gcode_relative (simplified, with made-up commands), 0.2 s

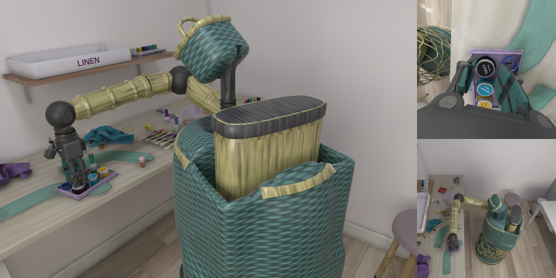R 399 403 60, 0 0 -100, 95 32 0, 46. Base. Camera -613 392 597, 81 -40 -42, -46 -89 -4

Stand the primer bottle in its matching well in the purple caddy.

G91 G1 X19.5 Y-2.1 Z23.8 A2.1 B1.0 C-2.5 S39.5
